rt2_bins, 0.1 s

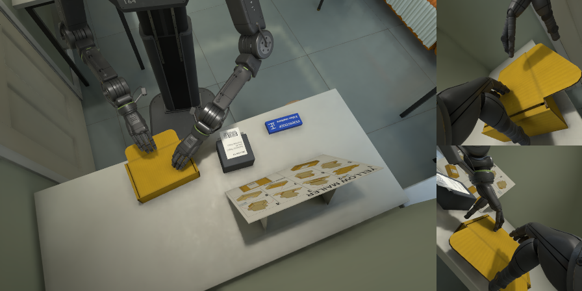R 419 -100 873, 33 13 -93, 87 35 36, 81, tips 12 -10 103, 18 89 104, 3 90 105, -10 90 102, -24 88 86. L 482 14 829, 13 -18 -97, -56 80 -22, 81, tips 13 11 103, 18 -85 105, 3 -91 105, -11 -90 102, -24 -88 86. Base. Camera 837 85 1740, -38 6 -92, 15 99 0

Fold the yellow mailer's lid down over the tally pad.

0 130 130 128 128 129 128 0 128 128 128 128 128 128 128 128 128 128 128 128 128 128 128 128 128 128 128 128 128 29 128 128 128 128 128 128 128 128 128 128 128 128 128 128 128 128 128 128
